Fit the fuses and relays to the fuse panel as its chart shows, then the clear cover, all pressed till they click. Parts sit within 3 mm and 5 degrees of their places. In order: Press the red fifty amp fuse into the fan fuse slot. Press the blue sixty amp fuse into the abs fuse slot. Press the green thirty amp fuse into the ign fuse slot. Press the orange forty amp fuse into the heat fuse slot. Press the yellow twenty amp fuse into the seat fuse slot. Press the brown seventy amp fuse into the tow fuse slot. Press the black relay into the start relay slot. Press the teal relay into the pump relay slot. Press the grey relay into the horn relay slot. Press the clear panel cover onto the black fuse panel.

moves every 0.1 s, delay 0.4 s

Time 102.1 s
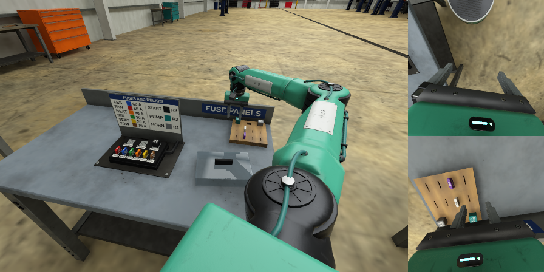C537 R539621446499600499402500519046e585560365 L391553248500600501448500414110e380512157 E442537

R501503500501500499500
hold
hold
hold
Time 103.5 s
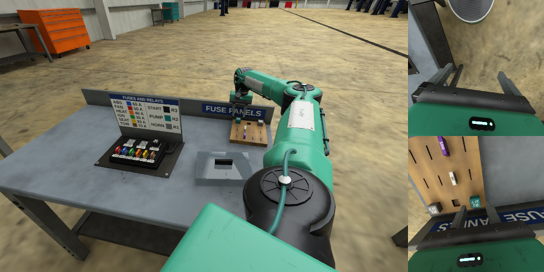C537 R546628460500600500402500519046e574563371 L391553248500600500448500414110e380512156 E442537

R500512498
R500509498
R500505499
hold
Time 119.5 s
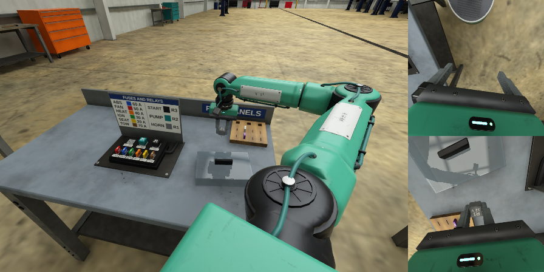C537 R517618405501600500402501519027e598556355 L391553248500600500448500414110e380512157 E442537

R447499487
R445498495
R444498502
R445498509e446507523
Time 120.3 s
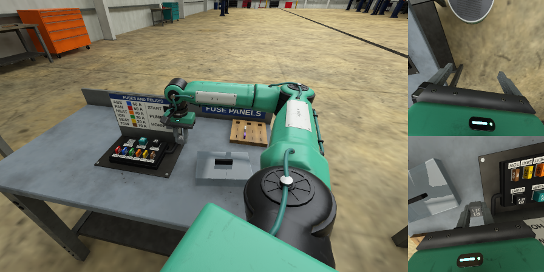C537 R475618392501600499402501519027e569563373 L391553248500600500448500414110e381512157 E442537

R447498517
R447499517
R447500516
R447502516e439499495
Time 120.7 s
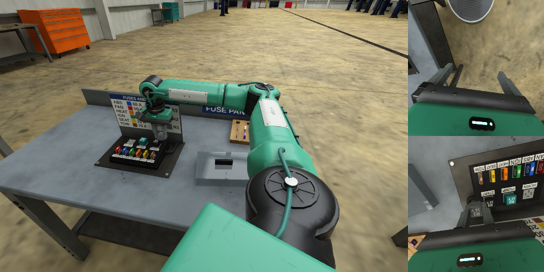C537 R455618397501600499402501519027e547566379 L392553248500600500448500414110e381512157 E442537

R451506516
R462512512
R475517508
R489517504
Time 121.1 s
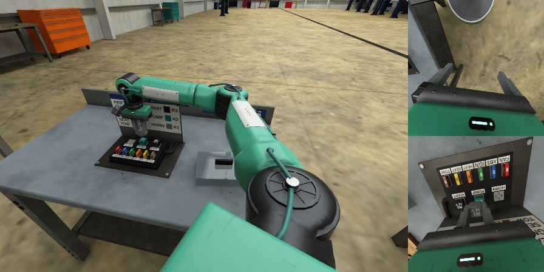C537 R430619405501600499402501519027e523568380 L392553248500600500448500414110e381512157 E442537

R498514502
R501511500
R501508499
hold
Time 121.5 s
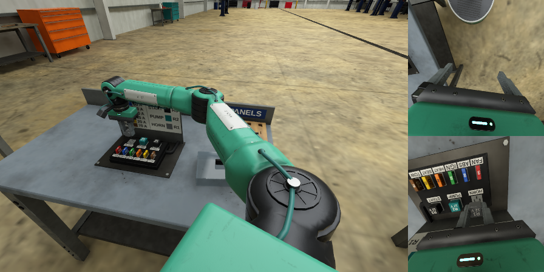C537 R416625409501600499402501519027e504568377 L392553248500600500448500414110e381512157 E442537

hold
hold
hold
R501499499
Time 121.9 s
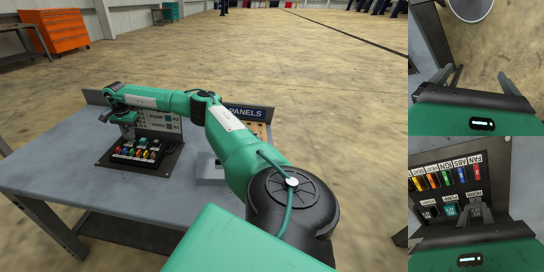C537 R415629410501600500402501519027e503571376 L392553248500600500448500414110e381512156 E442537

hold
R501500499
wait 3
R501501499
R501505498
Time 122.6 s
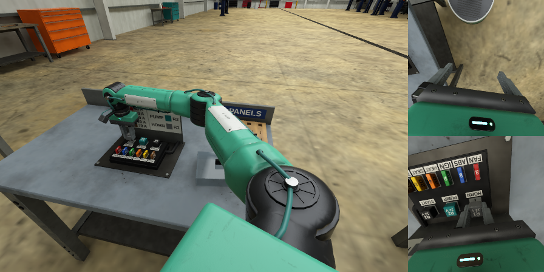C537 R415630410501600500402501519027e503571376 L392553248500600500448500414110e381512157 E442537

R501508498
R501509498
R501509499
R501513499
R501516499
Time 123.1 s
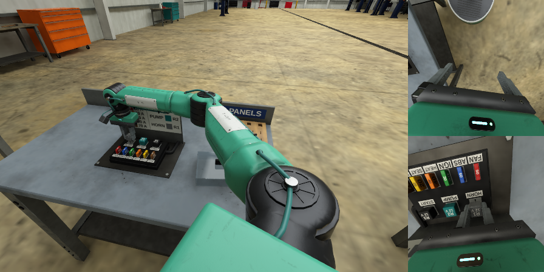C537 R415630410501600500402501519027e503571376 L392553248500600500448500414110e381512157 E442537

R501518499
R501521499
R501524499
R501522499
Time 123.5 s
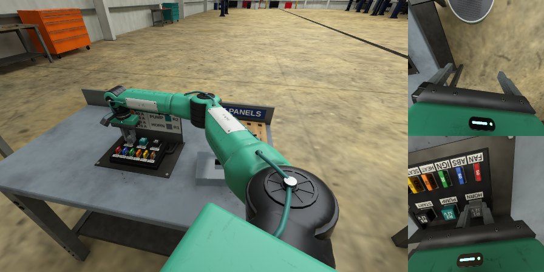C537 R415633410500600500402500519027e502573377 L392553248500600501448500414110e381512157 E442537

hold
hold
R501511499
R501502499500500500510
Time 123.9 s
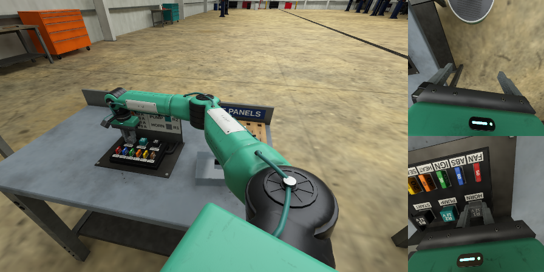C537 R415635411500600500402500519027e501573377 L391553249500600501448501414110e380512158 E442537

R501500499
R501499499
hold
R502494497
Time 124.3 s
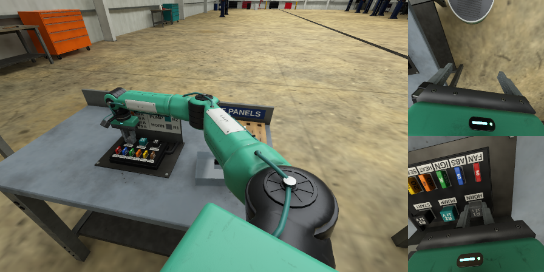C537 R415635411500600500402500519027e501573377 L391553249500600501448501414110e380512158 E442537

R502484498
R504472497
R518467490
R535470482
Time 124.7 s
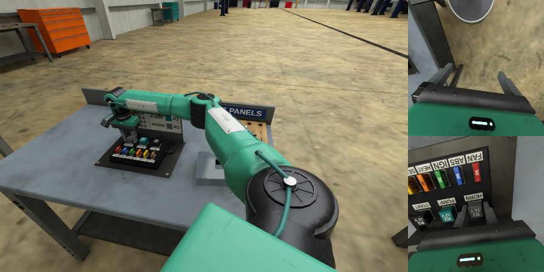C537 R416635410501600500402500519037e503573376 L392553248500600500448500414110e381512156 E442537

R547479477
R551488474
R552496473
R553499473499501499500
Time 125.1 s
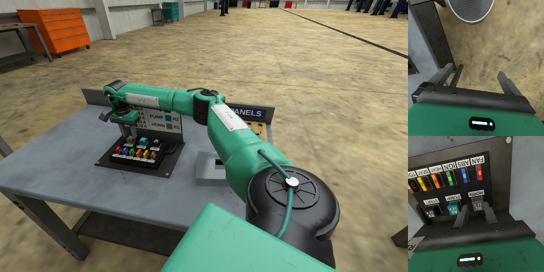C537 R418626408500600500402500519037e508569377 L392553248500600500448500414110e382512157 E442537

R552500473499510499500
R553500473499521500503
R550499474499530500500
R549500475499534500500
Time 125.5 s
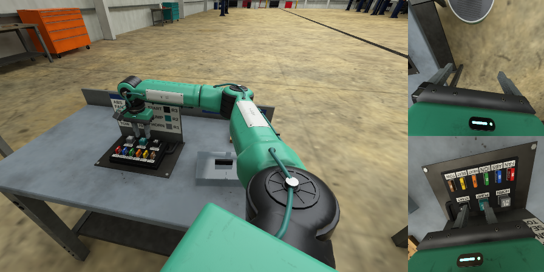C537 R438620399500600501402500519037e530568381 L392553248500600500448500414110e381512157 E442537

R545500476499535500500
R544500478499536500500
R543499479499536500500
R544499480499536500500
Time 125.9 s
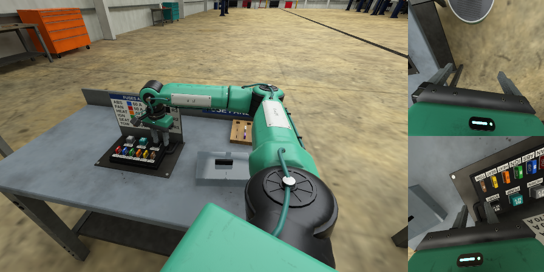C537 R459620389500600501410500544040e552566378 L392553248500600500448500414110e381512157 E442537

R546499482499536500500
R549500484499534500500
R553499487500531500500e546490469
R556499490500526499500
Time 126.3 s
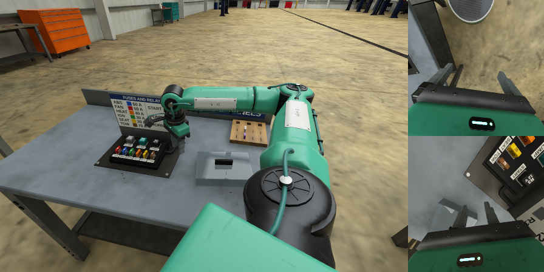C537 R477620381500600500443500582040e571563372 L391553248500600500448500414110e381512157 E442537

R556499494500516500500
R554500498
R542503500
R526505499
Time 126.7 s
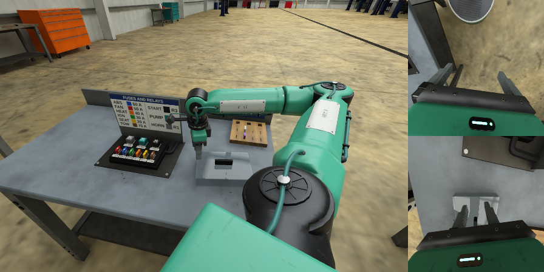C537 R498620375500600500488500599040e590558361 L391553248500600500448500414110e381512157 E442537

R513504499
hold
hold
hold
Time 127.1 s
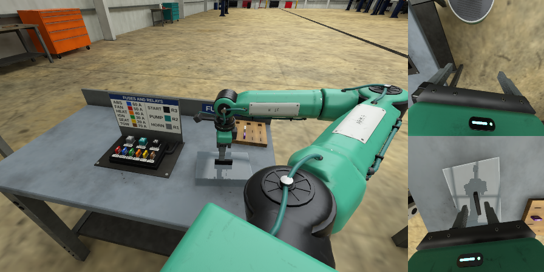C537 R517620374500600500502500600040e607553345 L391553248500600500448500414110e380512157 E442537

hold
hold
hold
R499498499
hold
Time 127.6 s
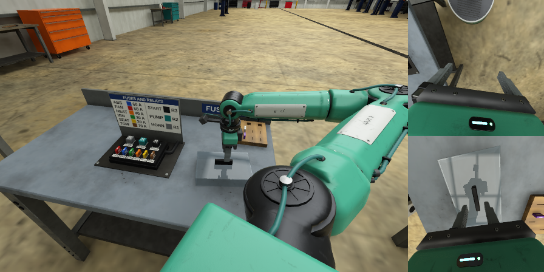C537 R522621374500600500502500600040e609552342 L391553248500600500448500414110e380512157 E442537

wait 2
R497507500
R494515500
R494519500e492505510
R497518500
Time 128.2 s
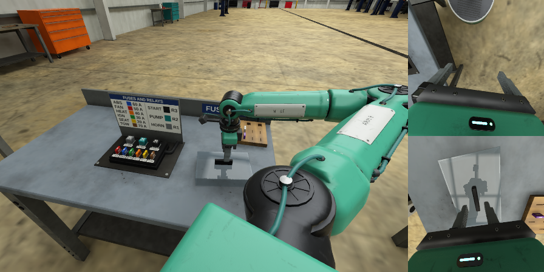C537 R522621374500600500502500600040e609552343 L391553248500600500448500414110e380512157 E442537

R500515499
R501511498
hold
R500501499
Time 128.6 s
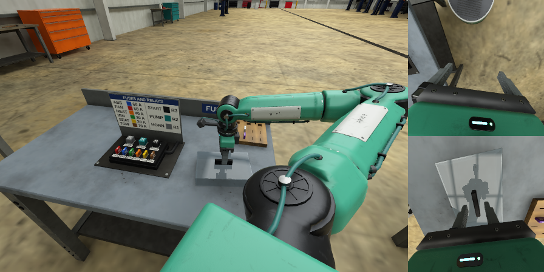C537 R520626375500600500502500600040e607552345 L391553248500600500448500414110e380512157 E442537

hold
R500499499500500500460
hold
hold
